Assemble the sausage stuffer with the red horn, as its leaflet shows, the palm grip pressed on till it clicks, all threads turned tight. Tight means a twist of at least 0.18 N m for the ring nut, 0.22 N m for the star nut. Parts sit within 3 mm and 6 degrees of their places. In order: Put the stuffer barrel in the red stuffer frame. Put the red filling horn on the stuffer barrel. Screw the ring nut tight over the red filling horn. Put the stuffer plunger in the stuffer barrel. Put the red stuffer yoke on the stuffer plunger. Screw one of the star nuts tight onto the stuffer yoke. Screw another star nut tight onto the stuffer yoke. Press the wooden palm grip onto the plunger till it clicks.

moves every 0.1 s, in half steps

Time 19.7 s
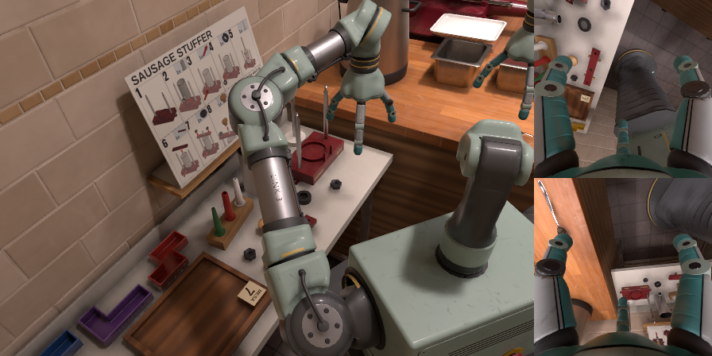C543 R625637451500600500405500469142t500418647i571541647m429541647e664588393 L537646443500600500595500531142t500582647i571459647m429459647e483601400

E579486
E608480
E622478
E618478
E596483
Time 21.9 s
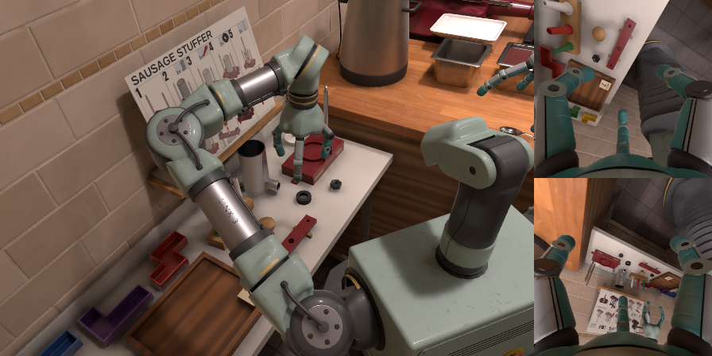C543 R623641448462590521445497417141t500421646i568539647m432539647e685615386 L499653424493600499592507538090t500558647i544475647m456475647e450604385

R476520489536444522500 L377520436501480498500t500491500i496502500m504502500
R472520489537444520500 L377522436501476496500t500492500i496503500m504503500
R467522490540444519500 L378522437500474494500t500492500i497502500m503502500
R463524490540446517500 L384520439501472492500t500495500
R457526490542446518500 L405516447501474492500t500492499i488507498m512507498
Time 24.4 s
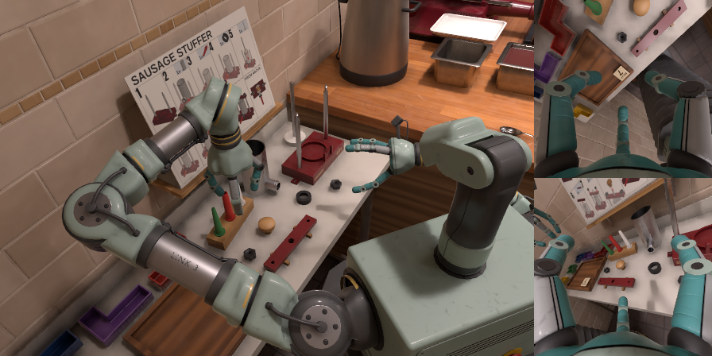C543 R538682456403516516522587544142t500421646i568540647m432540647e643711412 L466660408500600500580500560069t500543646i537479646m463479646e422616355

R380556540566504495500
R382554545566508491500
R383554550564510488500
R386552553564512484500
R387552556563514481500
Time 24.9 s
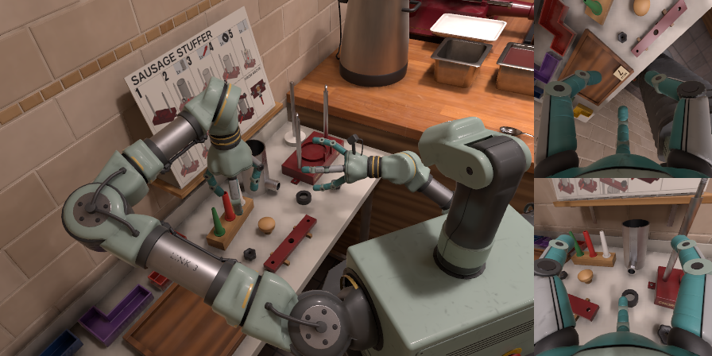C543 R509695467405512529531551581142t500421646i568540647m432540647e622717416 L466660408500600500580500560069t500543646i537479646m463479646e422616355

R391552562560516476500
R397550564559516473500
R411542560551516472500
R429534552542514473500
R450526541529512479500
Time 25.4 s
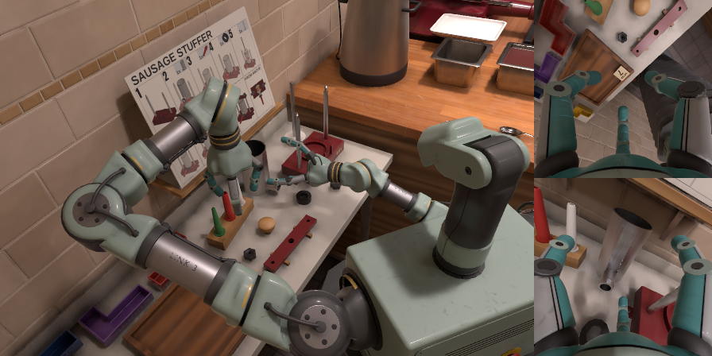C543 R489705480411516543545509589142t500421646i568540647m432540647e601716419 L466660408500600500580500560069t500543646i537479646m463479646e422616355

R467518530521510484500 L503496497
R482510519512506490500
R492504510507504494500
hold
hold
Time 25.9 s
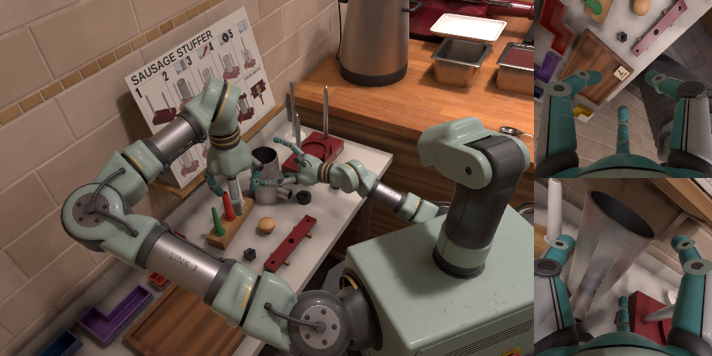C543 R485707483414518547548500588142t500421646i568540647m432540647e595714420 L466660408500600500580500560069t500543646i537479646m463479646e422616355

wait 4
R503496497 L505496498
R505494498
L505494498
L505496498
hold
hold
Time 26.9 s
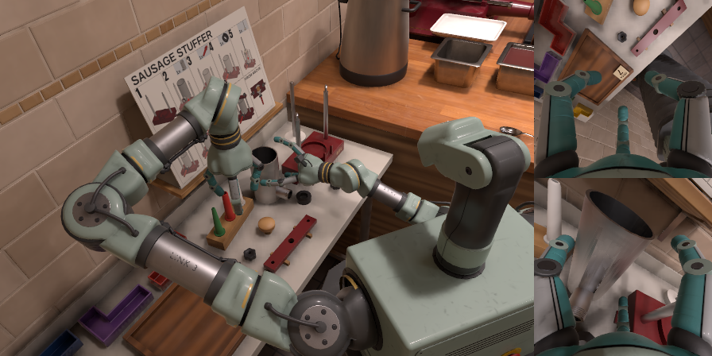C543 R486707483414518548548500588142t500421646i568540647m432540647e595714420 L466659408500600500580500560069t500543646i537479646m463479646e422616355

hold
R516496487
R530496473499498502500
R543496461499494502500
R546496457
R541498464500494500500
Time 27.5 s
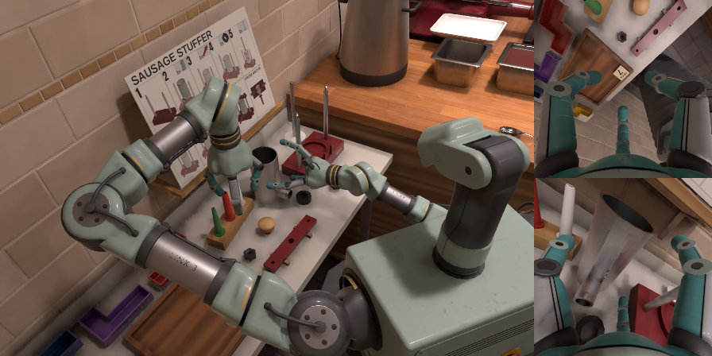C543 R491707478413517546547500589142t500421646i568540647m432540647e601717418 L466659407500600500580500560069t500543646i537479646m463479646e422616355

R530498471
R520496482
R511496489502498501500
hold
R503496497
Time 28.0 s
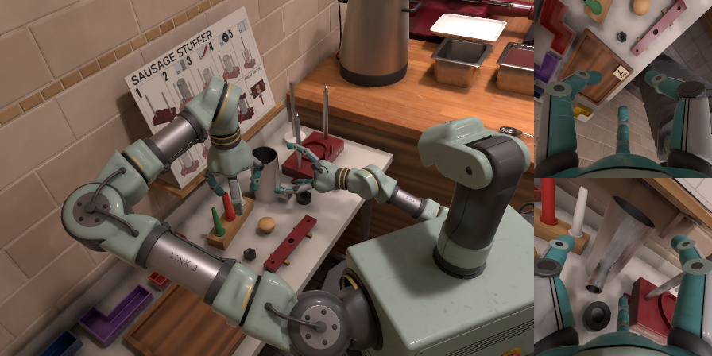C543 R495707475412517544545500589142t500421646i568540647m432540647e606718417 L466660408500600500580500560069t500543646i537479646m463479646e422616355

hold
hold
R486500508500498500500
R468506518500496500500
R450508526
R442512529500496500500
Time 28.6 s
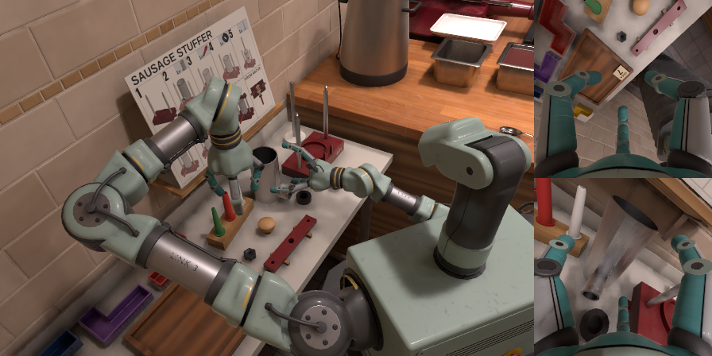C543 R492707476411517543543500590142t500421646i568540647m432540647e603716419 L467659407500600500580500560069t500543646i537479646m463479646e422616355

R438510528
R441508527
R449506521
R464504516
R477502510
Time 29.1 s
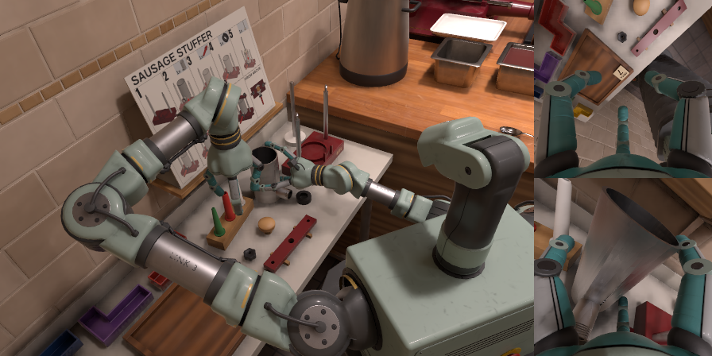C543 R479710483411517542542500591142t500421646i568540647m432540647e592711423 L466660408500600500580500560069t500543646i537479646m463479646e422616355

R488500504
hold
hold
hold
R500496500t500505500i497498500m503498500
Rt500513500i490494500m510494500
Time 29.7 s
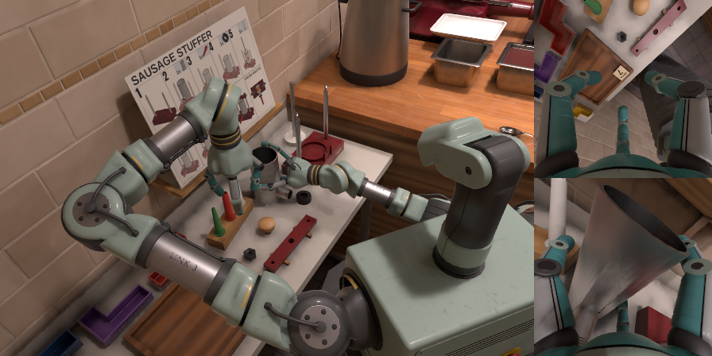C543 R477711484411517542542500591140t500422646i567539647m433539647e590710424 L466659408500600500580500560069t500543646i537479646m463479646e422616355

R500498500t500512500i490494500m510494500
R501498498t500509500i491494500m509494500
Rt500505500i497498500m503498500
Rt500504500i497498500m504498500
Rt500503500i497498500m504498500
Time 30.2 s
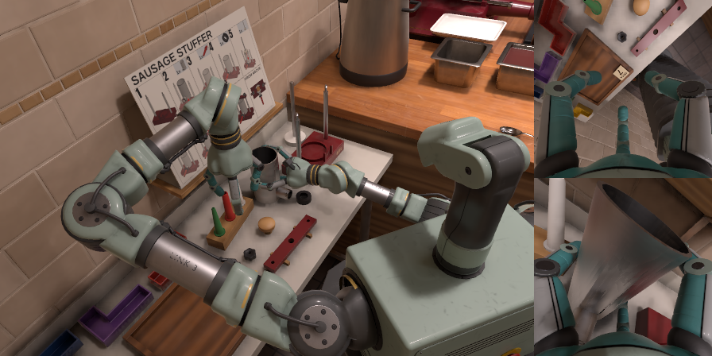C543 R476711484411517542542500591113t500436647i556532647m444532647e589710424 L466660408500600500580500560069t500543646i537479646m463479646e422616355

Rt500504502i486492501m514492501
Rt500517501i471483498m529483498
Rt500529499i460477492m540476492
Rt500525500i475483496m527481495
R503494497t500527498i490485497m512481496
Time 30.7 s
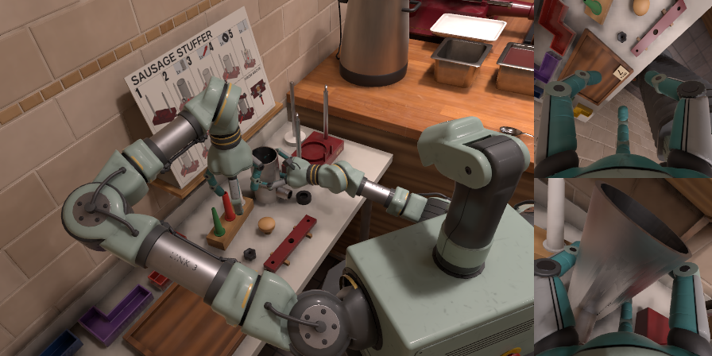C543 R476711484411517542542500591082t500437647i532525646m467529647e589709424 L466660408500600500580500560069t500543646i537479646m463479646e422616355

R508484495t500520499i506489500m495484499
R516474491t500516500i511490500m490486500
R534468483t500512500i512493500m489489500
R550468476t500510500i512495500m490492500e538518491
R563474470t500509501i509497500m492494500
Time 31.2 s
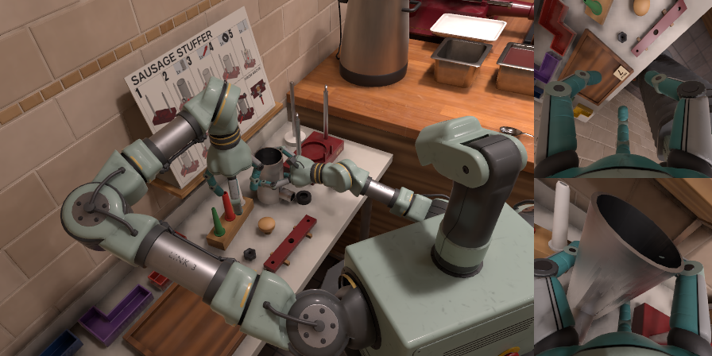C543 R480708482411517542542499591092t500435646i539526646m458529647e593711423 L466660408500600500580500560069t500543646i537479646m463479646e422616355

R566476467t500509501i507498500m496495500
R563478470t500508501i505498500m498495500 L503496497
R557482472t500507501i504498500
R547490477t500506501i503498500m502495500
R537492482i502498500
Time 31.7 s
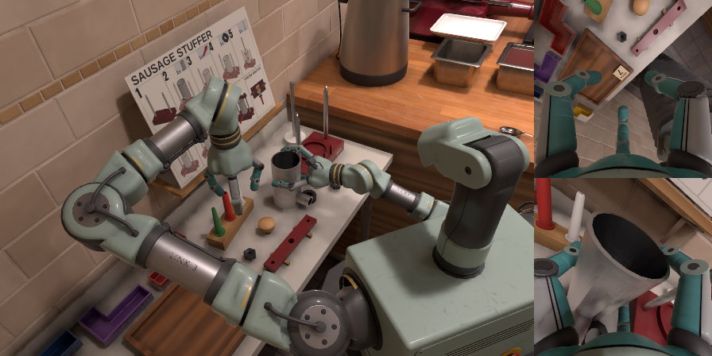C543 R492705477411517542542499591101t500436646i546528647m451530647e604715420 L466659408500600500580500560069t500543646i537479646m463479646e422616355

R526494488
R516496491t500505500i501499500
Rm502496500
hold
R505496498
Rt500504501
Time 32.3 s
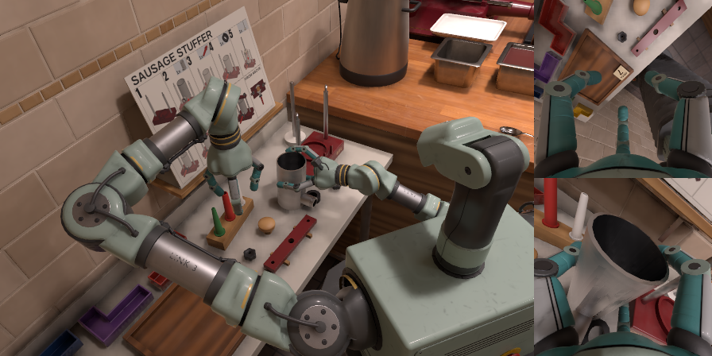C543 R495705475411517542542499591101t500436646i547528647m451531647e607716419 L466659408500600500580500560069t500543646i537479646m463479646e422616355

hold
R505498498t500503501m502497500
Rt500501500i500499500m500499500
Rt500500499i501500500m499500500
Rt500498499i502501500m498501500
Rt500497500i503502500m496502500
Rt500497500i504502500m496502500
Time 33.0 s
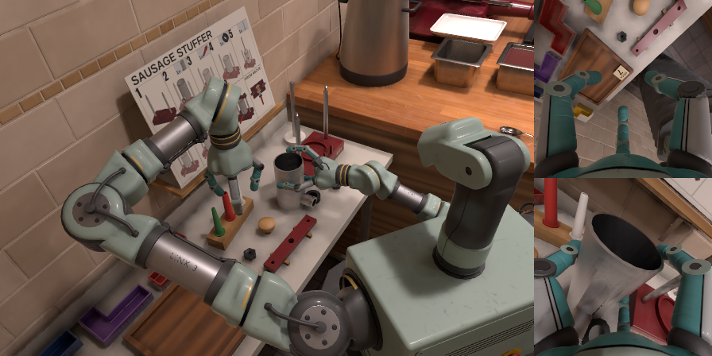C543 R495705475411517542542500591108t500432646i549530647m449532647e607716419 L466659407500600500580500560069t500543646i537479646m463479646e422616355

Rt500491501i514507500m489505500
Rt500488501i519510500m484507500
hold
hold
hold
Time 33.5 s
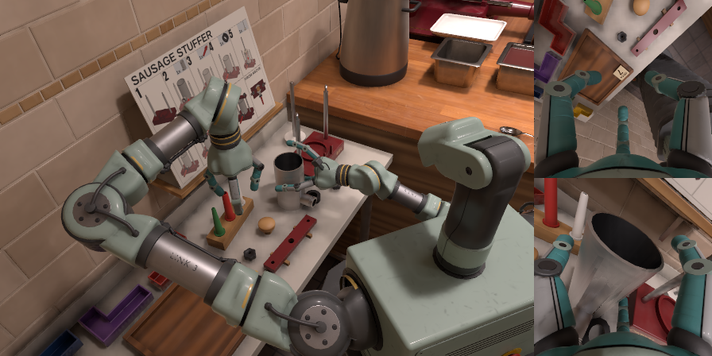C543 R496705475411517542542500591142t500420647i568540647m432540647e608716419 L466659408500600500580500560069t500543646i537479646m463479646e422616355

Rt500501500
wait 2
R503496497
R518494492
R534490483
R552488477
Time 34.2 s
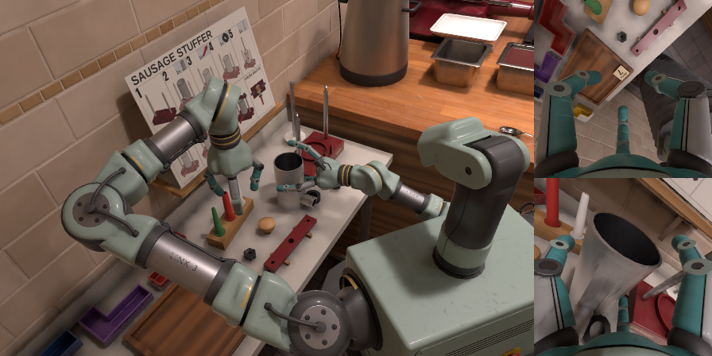C543 R498704474411517542542500591142t500421647i569540647m432540647e610716419 L466659408500600500580500560069t500543646i537479646m463479646e422616355

R556486472
R552488477
R539490481
R526494488
R515494493
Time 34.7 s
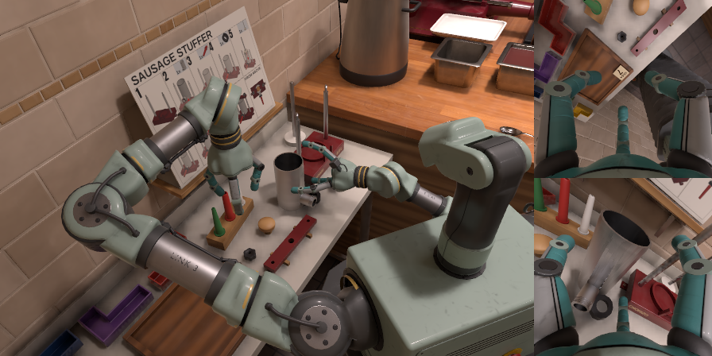C543 R507703470411517542542500591142t500421647i569540647m432540647e619717416 L467659407500600500580500560069t500543646i537479646m463479646e422616355

hold
hold
hold
R503492482496496505500 L492506486500508500500
R503486465491492512500 L478516474498520499500
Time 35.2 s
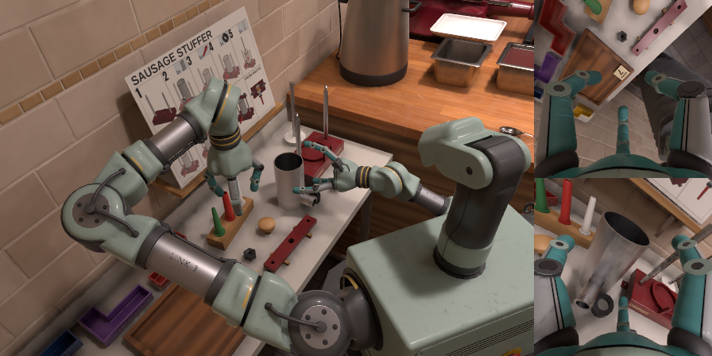C543 R508702468410517540541501591142t500421647i569540647m432540647e620717416 L466660407500600500581500558069t500543646i537479646m463479646e422616355

R504474438483482522500 L456530453498536499500
R503462413474474529500 L439540436498550499500
R503450396468468535500 L426550425501560498500
R500444391461464536500 L422556419501564498500
R502440398455462534500 L421558421500564500500
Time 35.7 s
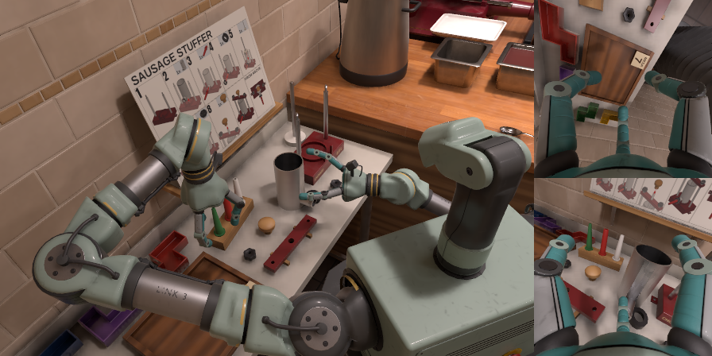C543 R508693449402502520519528594142t500421647i569540647m432540647e625718413 L451670393501600500597499523070t500543646i537479646m463479646e414624338

R501438406451462533500e512494502 L425558427500562500500
R501440419448462530500e500496504 L439548441501552503500
R499440429446462524500e489502502 L454536457502540501500
R499438440444462519500 L476520474
R498438448442462517500 L490508488499510502500
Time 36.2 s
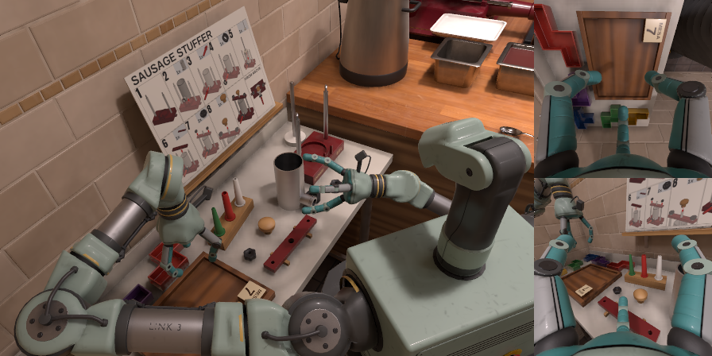C543 R507680432401486495487564576142t500421647i569540647m432540647e626718413 L440679383501600500600499492070t500543646i537479646m463479646e411633320

R498440459440462512500
R497444469440462507500
R496446477439464503500 L504496500500500500500
R496448482440466501500
R495450490439468496500
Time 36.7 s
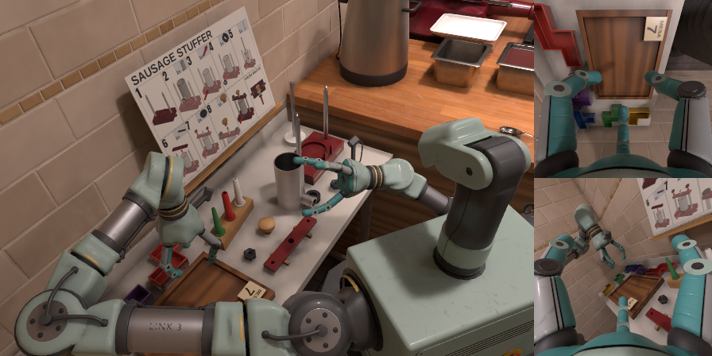C543 R506670426405476479469587539142t500421647i569540647m432540647e619718416 L440679383500600500600500491070t500543646i537479646m463479646e411634320

R498452495438468494500
R497454501438470489500
R498458506438470487500
R498460512437472485500
R497464514438472483500
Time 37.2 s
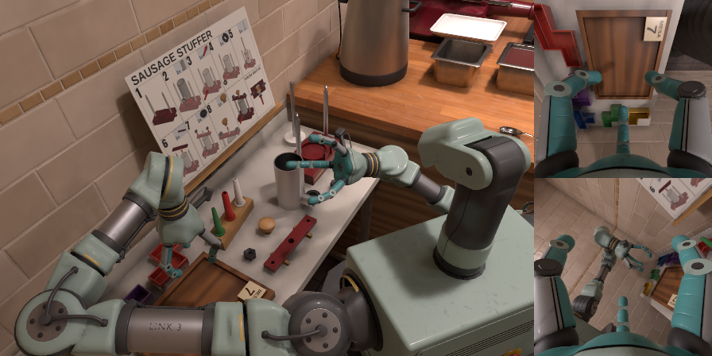C543 R505661427409471470473596489142t500421647i569540647m432540647e614713421 L440679383500600500600500491070t500543646i537479646m463479646e411634320

R498466516439474481500
R497470518437476480500
R499472521438478479500
R500474523438478479500
R501478526438480477500
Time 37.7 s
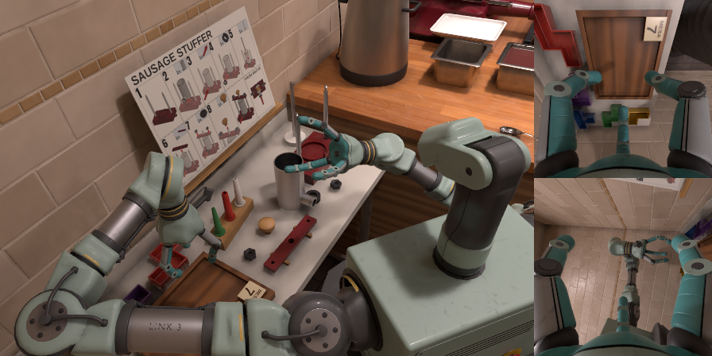C543 R504654432410469468495579439142t500421647i569540647m432540647e613707427 L440679383500600500600500491070t500543646i537479646m463479646e411634320

R500480528436480476500
R500484528437482474500
R500486528437484474500
R502490529437486474500
R502492529436486476500
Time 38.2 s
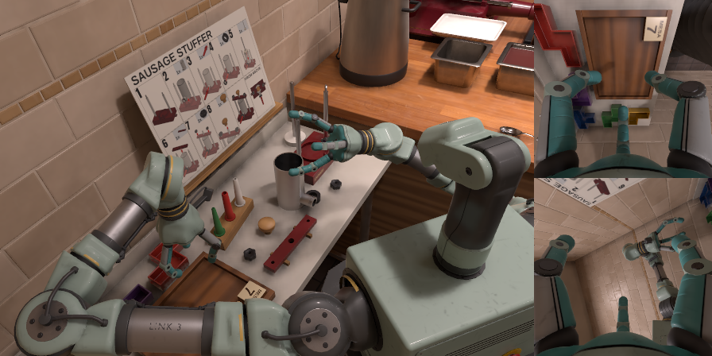C543 R503652438409472471516541410142t500421647i569540647m432540647e615700432 L440679383500600500600500491070t500543646i537479646m463479646e411634320

R503494527435488475500
R503496527435490475500
R504500529435492475500
R504502529435492475500
R504504529434492477500
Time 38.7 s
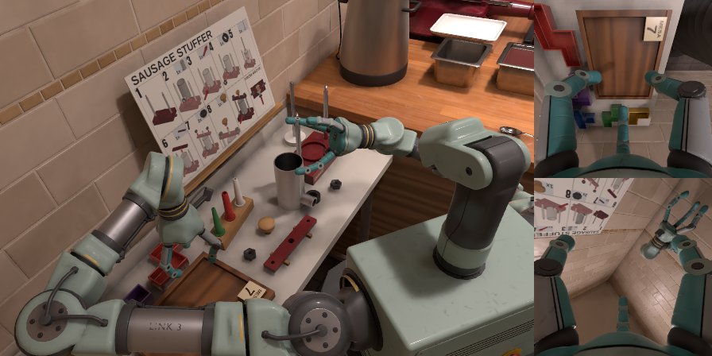C543 R503652445406475477526491404142t500421647i569540647m432540647e620693436 L440679383500600500600500491070t500543646i537479646m463479646e411634320

R505506527434494477500
R505510526434496477500
R505510526434498477500
R506512524433500479500
R506514524432500481500
